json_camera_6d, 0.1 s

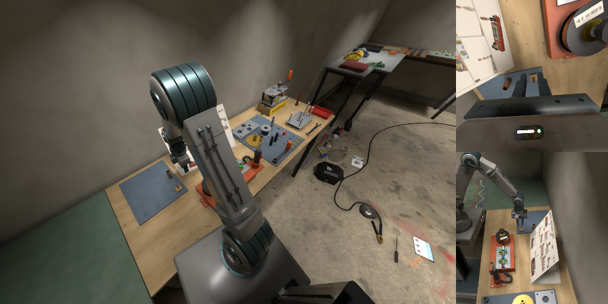R -217 81 765, 0 68 74, 59 60 -55, 22. Base. Camera 764, 0 -68 -73
{"arm": {"position": [-0.217, 0.081, 0.765], "rotation": [0.811, -0.432, 0.396, 0.585, 0.596, -0.550], "gripper": 0.022}, "base": [0.000, 0.000, 0.000]}

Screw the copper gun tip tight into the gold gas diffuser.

{"arm": {"position": [-0.255, 0.115, 0.769], "rotation": [0.715, -0.515, 0.473, 0.699, 0.526, -0.485], "gripper": 0.022}, "base": [0.000, 0.000, 0.000]}
